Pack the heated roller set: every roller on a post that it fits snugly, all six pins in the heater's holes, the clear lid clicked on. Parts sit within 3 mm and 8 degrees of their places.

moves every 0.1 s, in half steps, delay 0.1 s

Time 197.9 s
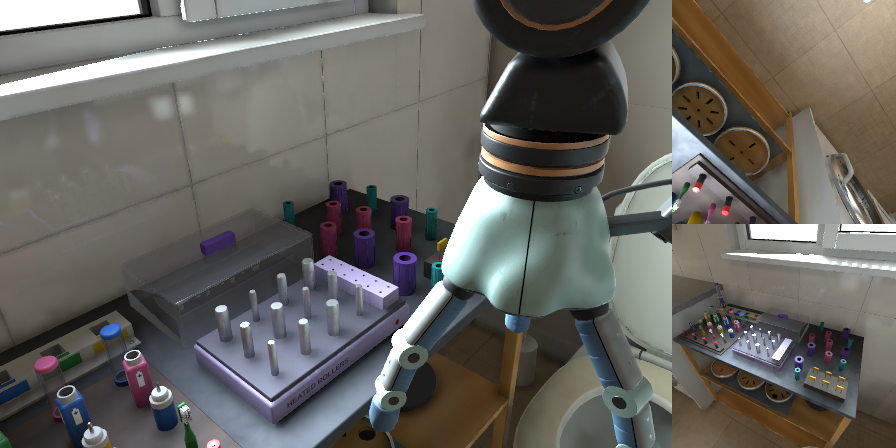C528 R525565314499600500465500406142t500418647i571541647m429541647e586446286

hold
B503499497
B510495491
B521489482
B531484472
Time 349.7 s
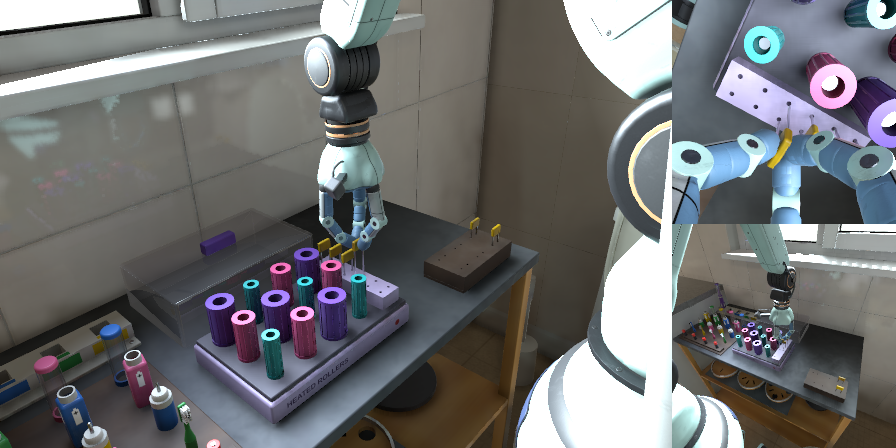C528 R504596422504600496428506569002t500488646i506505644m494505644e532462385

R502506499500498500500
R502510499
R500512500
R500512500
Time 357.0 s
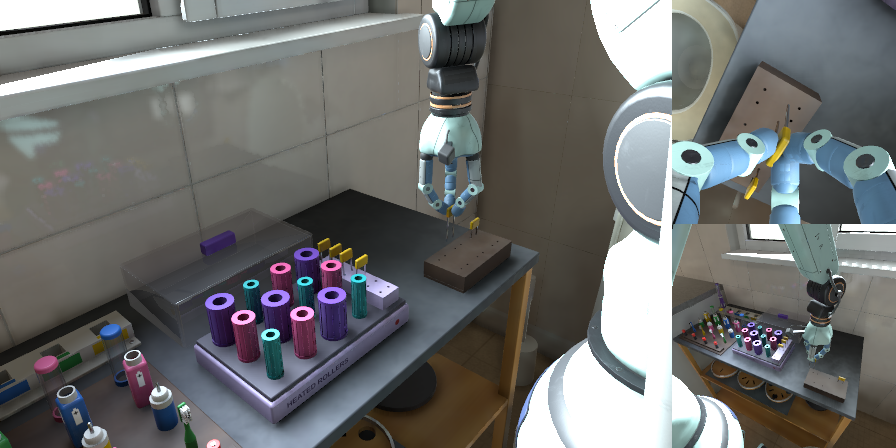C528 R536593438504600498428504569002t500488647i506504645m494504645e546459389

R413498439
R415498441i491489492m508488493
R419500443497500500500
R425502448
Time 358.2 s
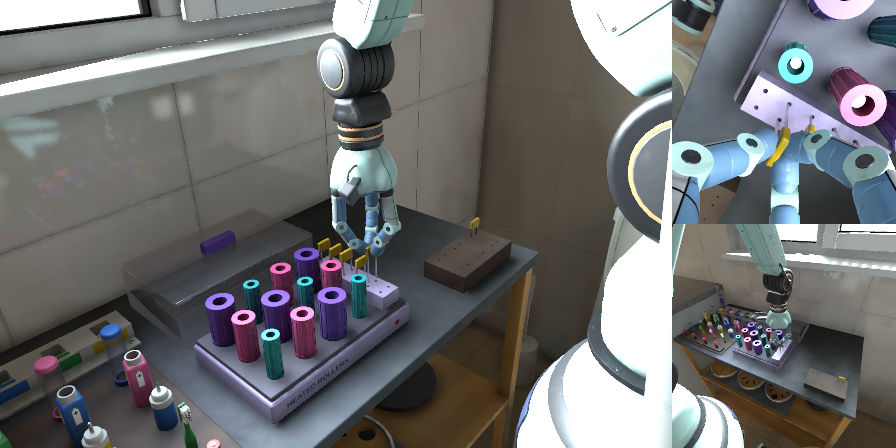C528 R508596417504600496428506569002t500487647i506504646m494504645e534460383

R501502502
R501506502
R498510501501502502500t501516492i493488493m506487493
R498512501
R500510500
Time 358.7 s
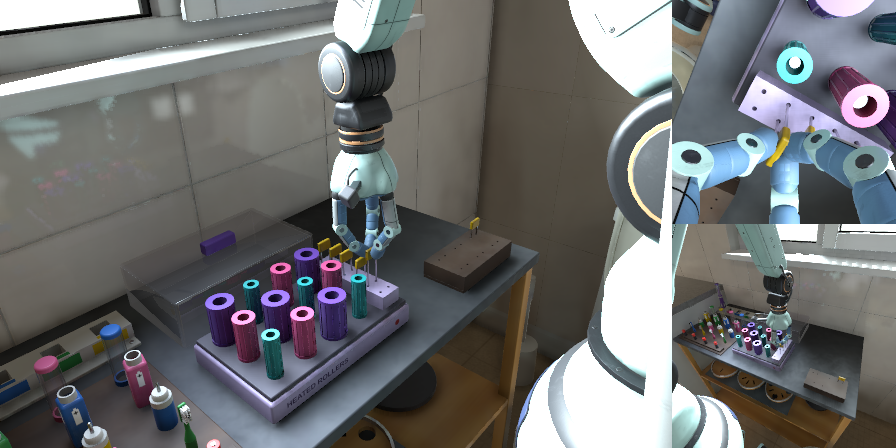C528 R508598418504600496428505569002t500487647i506504646m494504645e534461384

R500510500
R500512500
R500512500
R500510500
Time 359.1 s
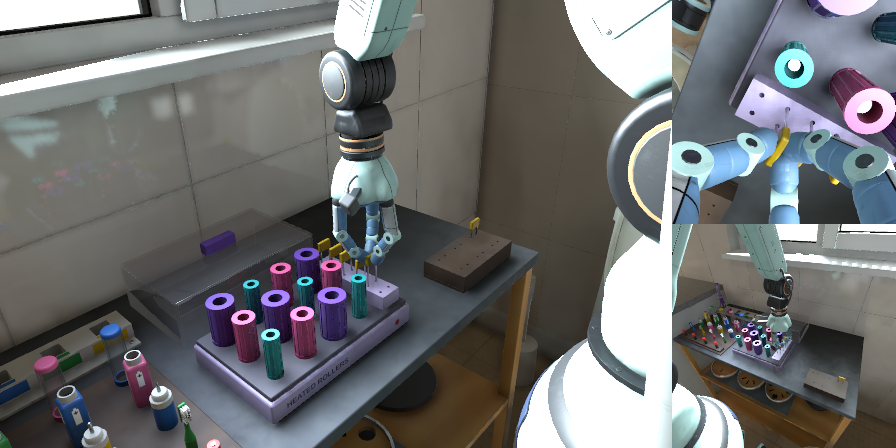C528 R508600418504600496428505569002t500487647i506504646m494504645e532463385

R500510500
R500510500t501510495i495494496m504494496
R500510500t500502499i499499499m501499499
R500508500t500498500i502501500m498501500
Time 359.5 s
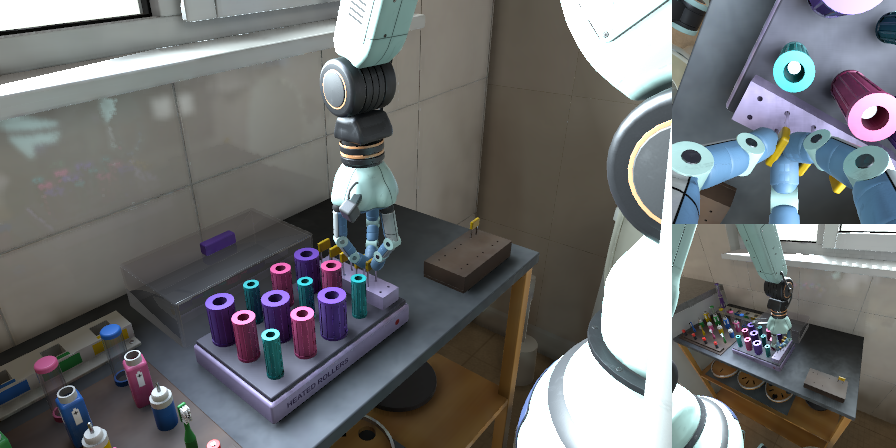C528 R508603418504600496428505569003t500487647i506504646m493504645e531464386

Rt500496500i504501500m497501500
R500502500t500496500i504502500m496502500
hold
Rt500499499i504502500m497501500
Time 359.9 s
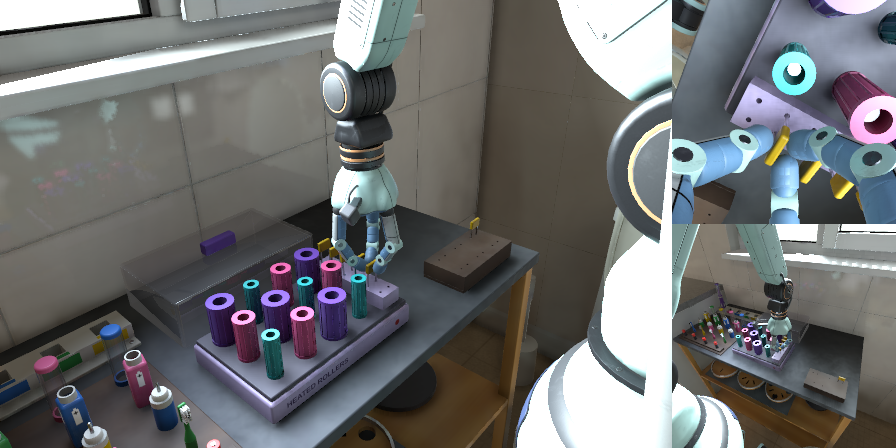C528 R508603418504600496428505569012t500482647i510506646m490506645e531464387

Rt500501500m497501501
R500490500m497501501
R500472500t500501500i502501501
R512462511m498501501
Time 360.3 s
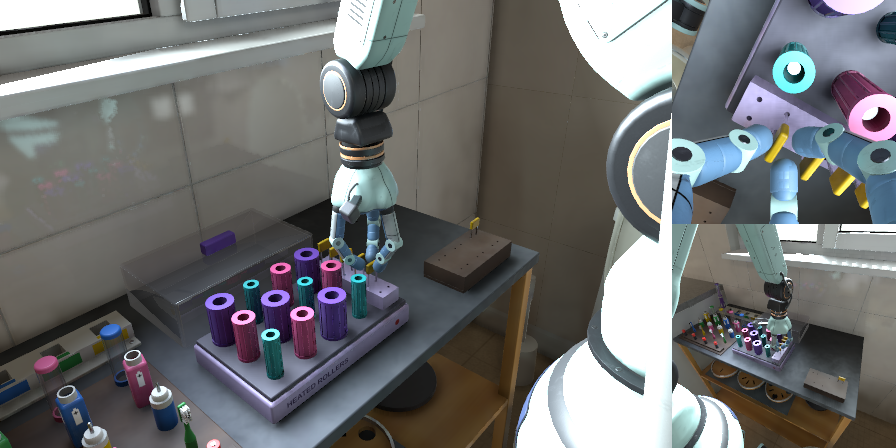C528 R508601418503600496428505569015t500483647i513507646m487507646e532463385

R534460532
R555474553t500497500i503502501m496502501
R569496567i503502500
R577512574502500499500
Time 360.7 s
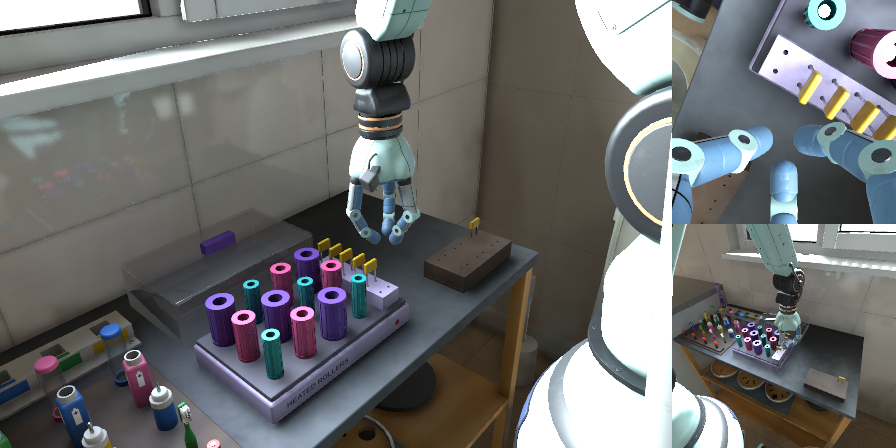C528 R519595428503600496428505569020t500481647i515509647m484509647e539461387

R578516575503498500500m499501500
R578516573
R577514574
R578516575
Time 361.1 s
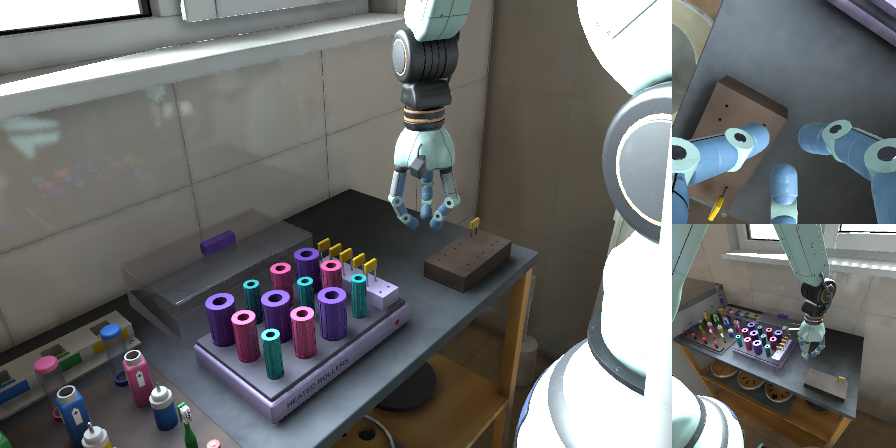C528 R536599445503600497427504569023t500481647i517510647m483510647e546465397

R578516575503500500500
R578516575
R574516571
R559520555
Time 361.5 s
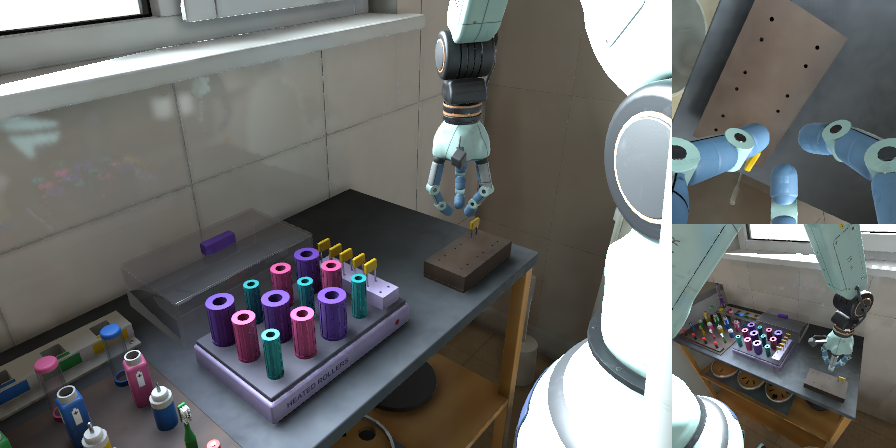C528 R553602461502600497427503569023t500481647i517510647m483510647e554472407

R535528533
R514524514
R503512503
hold
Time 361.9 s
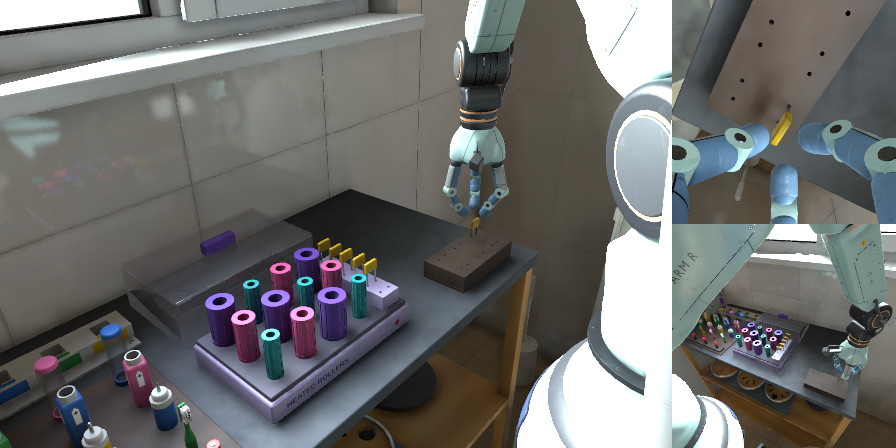C528 R558607466503600498427503569023t500481647i517510647m483510647e557477412

hold
hold
R500510500t500503499i497498499m503498499
R500522500t500506498i493496497m508496497
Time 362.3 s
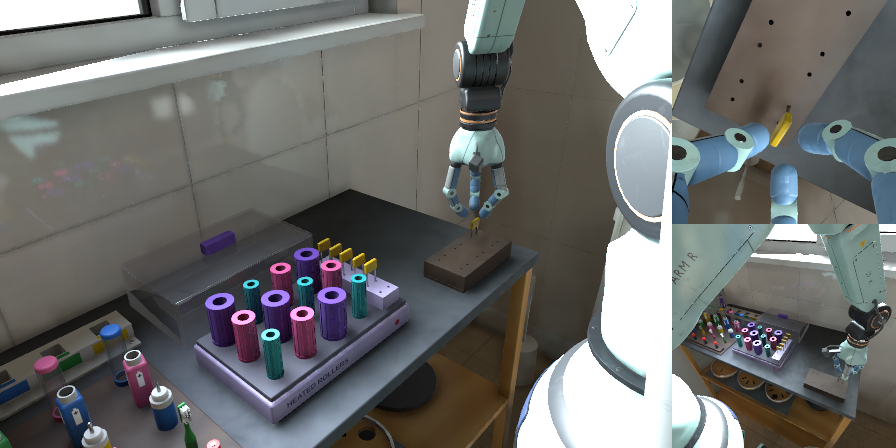C528 R557607465503600498427503569022t500481647i516510646m483510647e557477412

R500526500t500505500i496498500m505497500
R500522500t500504501i497498501
R500514500t500503501m502499501
Rt500505500i497498500m504498500
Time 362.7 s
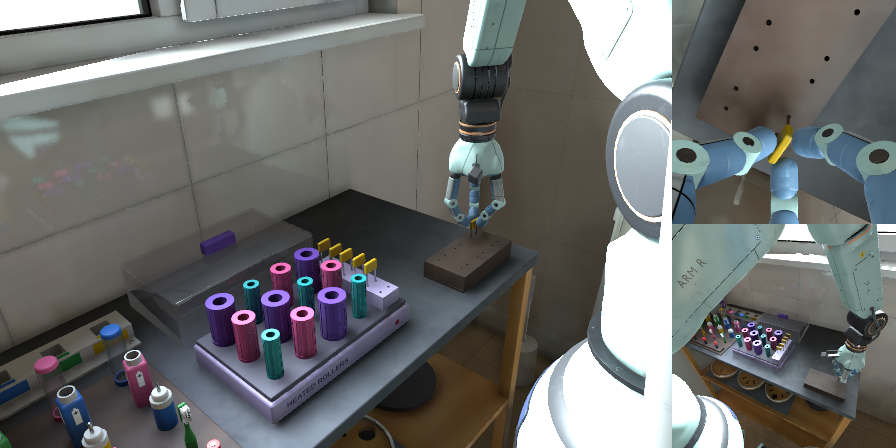C528 R557612465503600498427503569011t500486647i512507647m489507647e556480414

Rt500501500i496497500m504497500
Ri495497500m499500500
hold
Ri495496499
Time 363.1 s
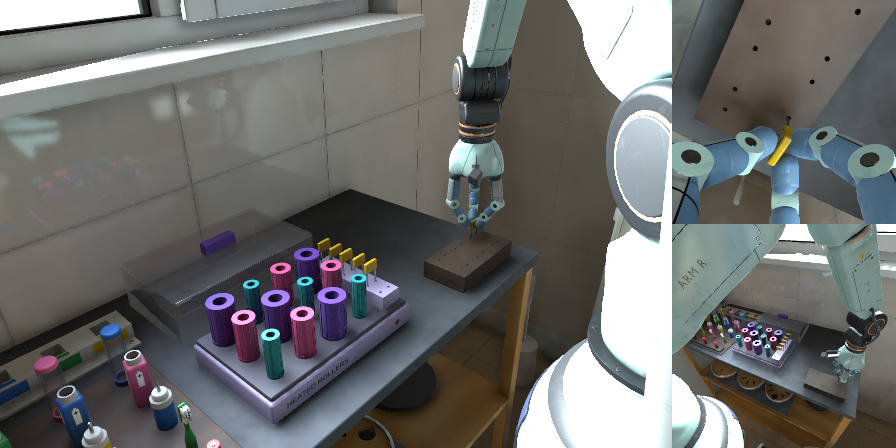C528 R557612465503600498427503569008t500486648i509506647m490507647e556480414

Rt500506497i495496497m506496497
Rt500511495i490493493m513492494
Rt500516492i486490489m518489490
Rm513491491
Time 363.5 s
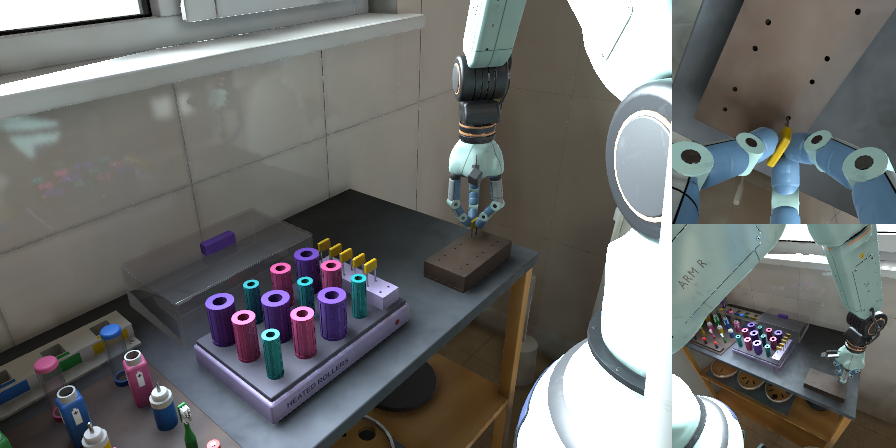C528 R557612465503600498427503569003t500488647i506505646m494505645e556480414

Ri487490490m512491492
Rm511491492
Ri487489490
R500498500
R500484500
R500468500
R500456500i488489490m511490492
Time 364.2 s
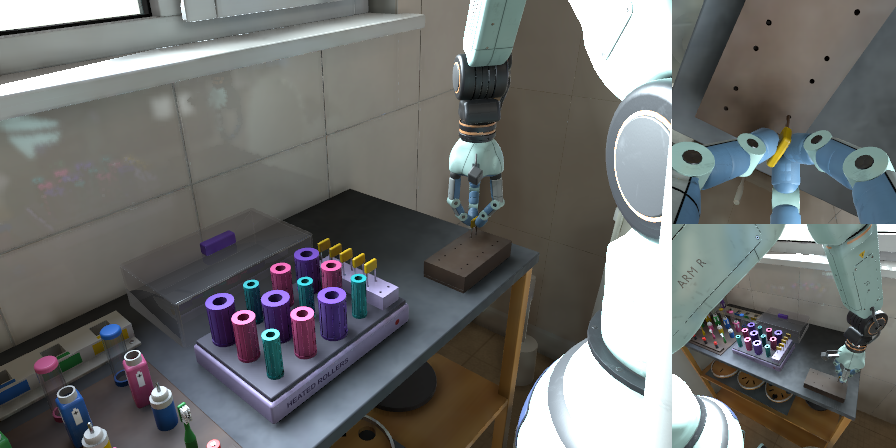C528 R557610465503600498427503569002t500488647i506505646m494505645e557478412

R499448498
R497444497
R492446491i489488490m510490492
R472460469
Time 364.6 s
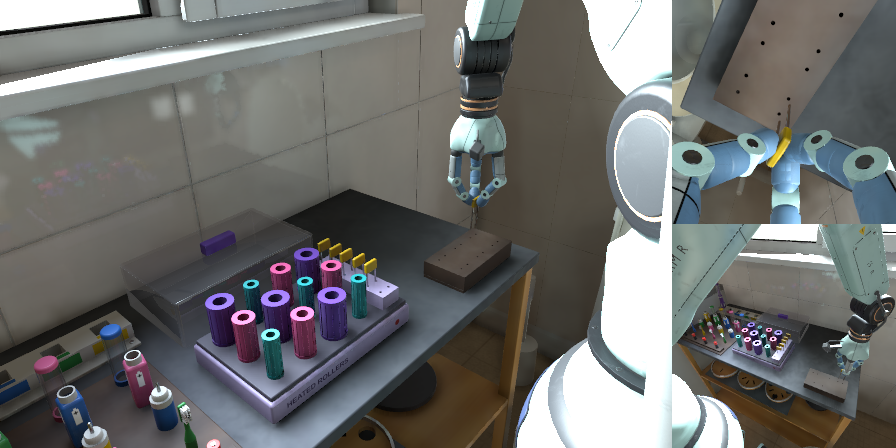C528 R557598465503600498427503569002t500488647i506504646m494505645e557471406

R448476444
R438488429
R433494423
R433498423497500500500
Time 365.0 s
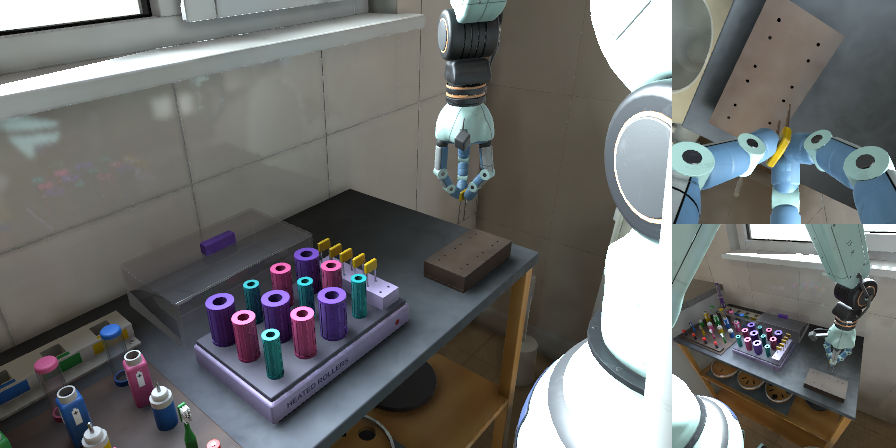C528 R546593452503600499427503569002t500488647i506504646m494505645e551463396

R432498421i489487491m509489493
R432498421497500500500
R432498421
R433498423499500498500
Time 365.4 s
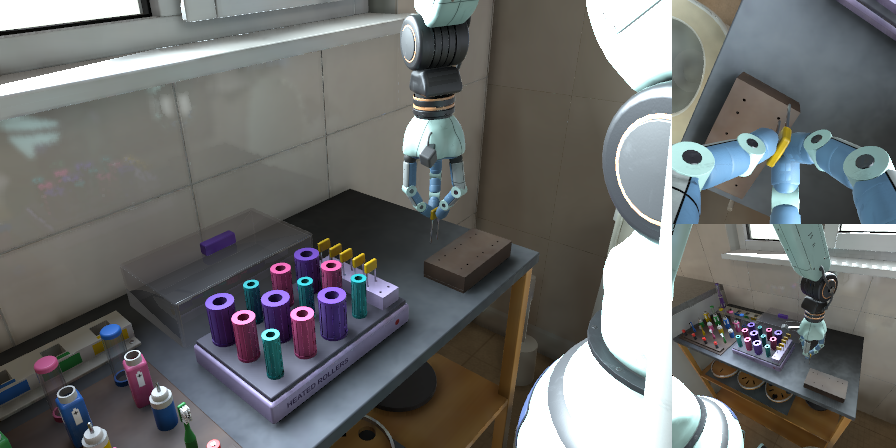C528 R531593435504600498428504569002t500488647i506504646m494504645e545459387

R432498424
R433498426497500500500
R440502431
R462512454t501515492i490487491m508489493
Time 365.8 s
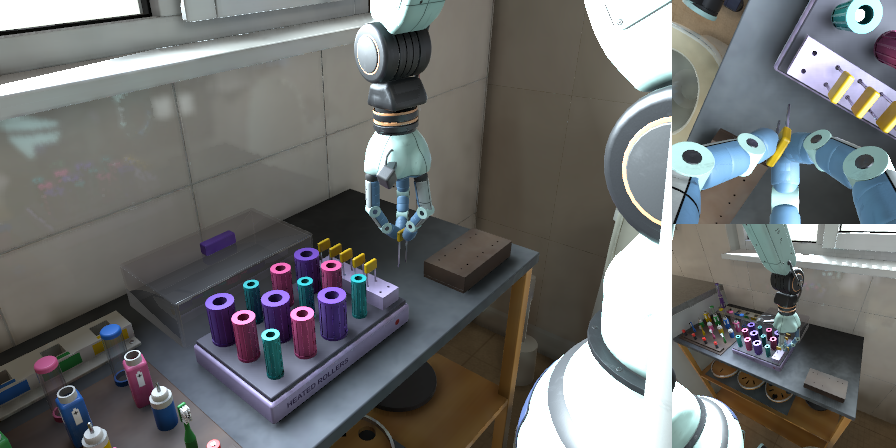C528 R516593418505600497428506569002t500488647i506504646m494504645e539457380

R481520480
R493518495
R499508498
hold
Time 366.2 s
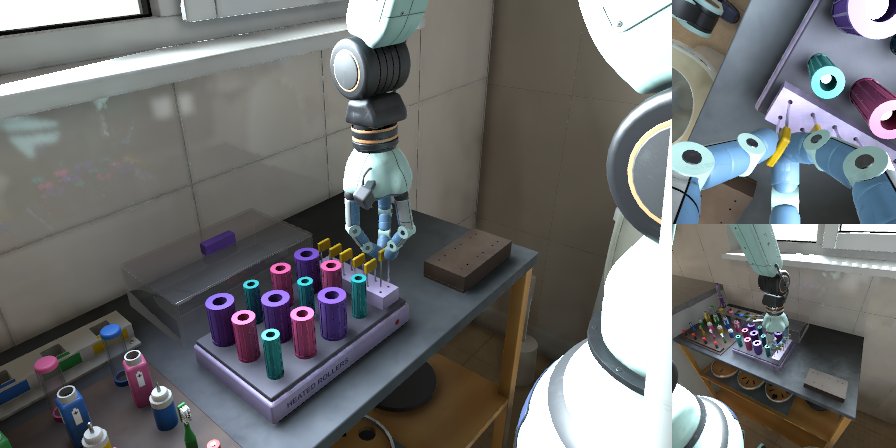C528 R512596414505600496428506569002t500488647i506504646m494504645e536458381

hold
Rt501515492i491487492m507489494
hold
hold
R500504503502502499500
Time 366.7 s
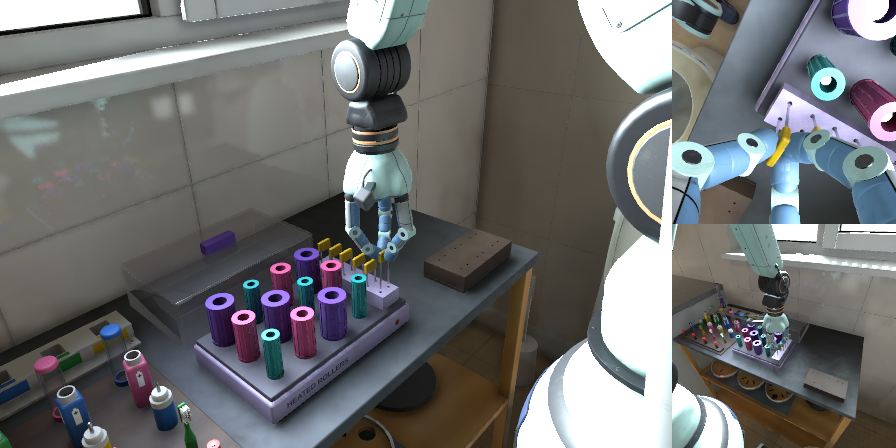C528 R512596413504600496428506569002t500487647i506504646m494504645e536458381

R500508503
R498512501500502497500
R500512500
R500510500
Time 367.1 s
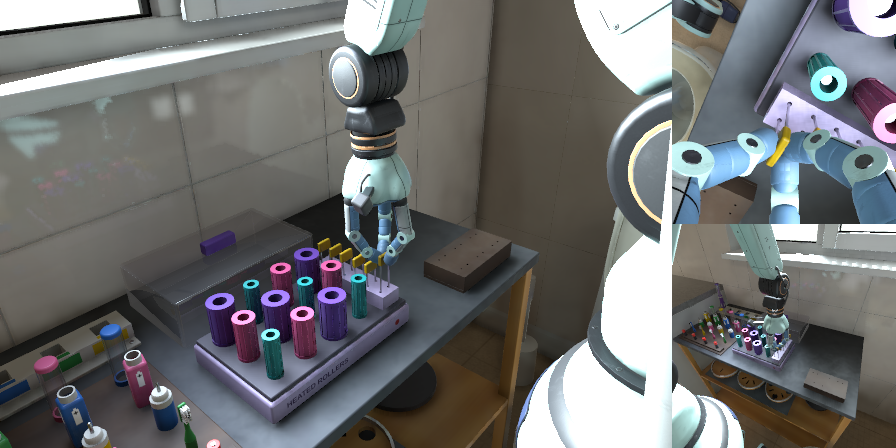C528 R512598414506600497429506570002t500487647i506504646m494504645e535460382

R500510500t501516491m506489494
R500512500
R500512500
R500510500
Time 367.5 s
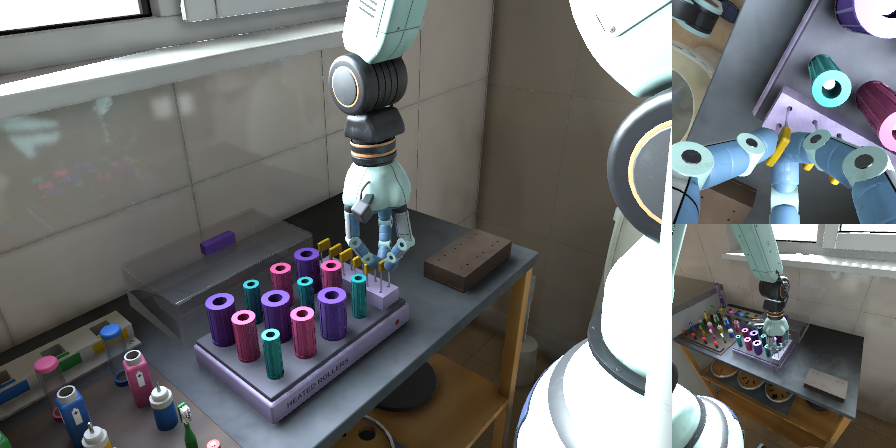C528 R512601414506600497429507570002t500487647i506504646m494504645e534461383

R500510500t501512494i492492494m505493496
R500512500t500504498i498497498m501497499
R500512500t500499500i501500500m499500500
Rt500497500i503501500m497501500
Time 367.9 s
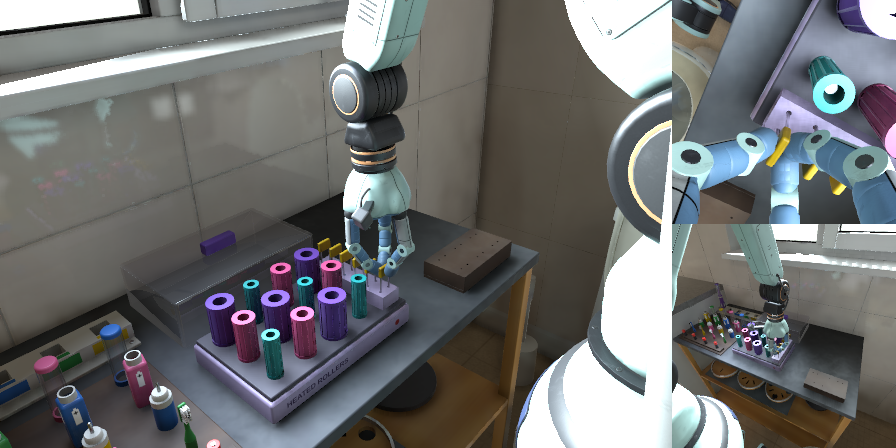C528 R512603414506600497429507570004t500486647i507504646m493505646e532463385

Rt500496500i504502500m496502500
Rm496502500
hold
R500498500t500500499i504502500m497502500
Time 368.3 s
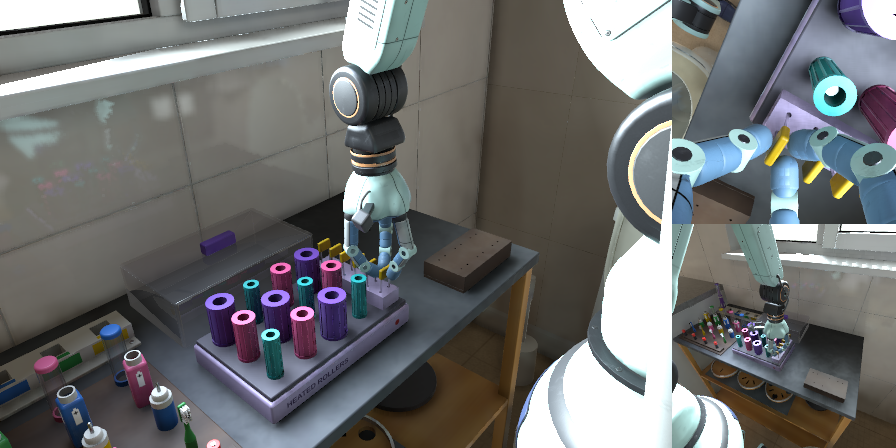C528 R512603414506600497429506570012t500482647i510506646m489507646e532463385

R500484500m497501501
R496470501t500501500m497501501
R481458508501500502500t500501500i502501501
R460452518t500494500i507504500m493504500
